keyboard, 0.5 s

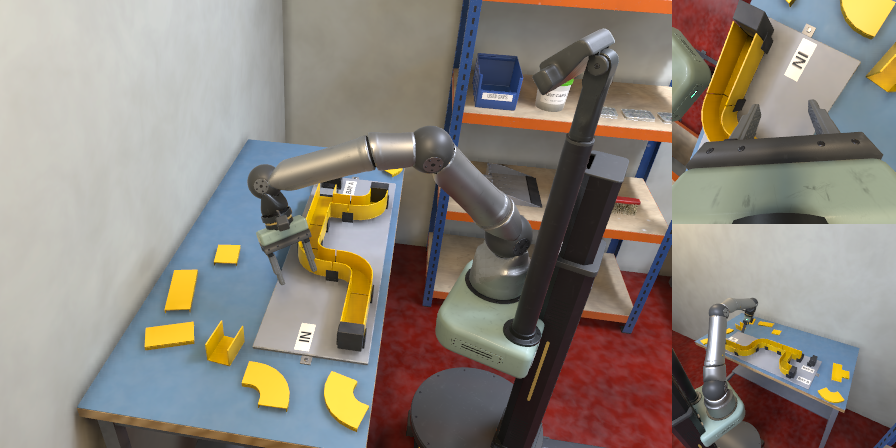R -64 862 1028, 32 90 -30, -89 18 -41, 69. Base. Camera 980, 2 58 82, 100 -3 0

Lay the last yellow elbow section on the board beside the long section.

> a97 f6 s90 i9 e25 j7
